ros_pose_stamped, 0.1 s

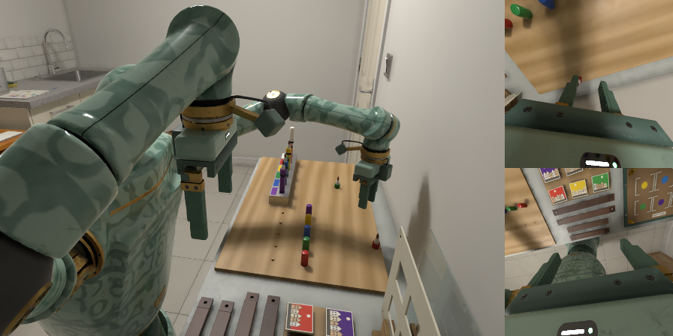R 378 -164 341, 0 0 -100, 0 -100 0, 110. L 660 257 130, 1 0 -100, 52 86 0, 38. Base. Camera 512 -542 590, -18 88 -43, 98 20 -1
right_pose: {position: {x: 0.3778, y: -0.1641, z: 0.3415}, orientation: {x: 1.000, y: 0.000, z: -0.001, w: 0.000}}
right_gripper: {position: 0.1100}
left_pose: {position: {x: 0.6601, y: 0.2566, z: 0.1303}, orientation: {x: 0.268, y: 0.963, z: 0.000, w: 0.004}}
left_gripper: {position: 0.0378}
base: {forward: 0.0000, left: 0.0000, turn_left: 0.000}

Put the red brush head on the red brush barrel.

right_pose: {position: {x: 0.3776, y: -0.1645, z: 0.3412}, orientation: {x: 1.000, y: 0.000, z: -0.001, w: 0.000}}
left_pose: {position: {x: 0.6667, y: 0.2485, z: 0.1242}, orientation: {x: 0.188, y: 0.982, z: 0.001, w: 0.003}}
base: {forward: 0.0001, left: -0.0001, turn_left: 0.000}
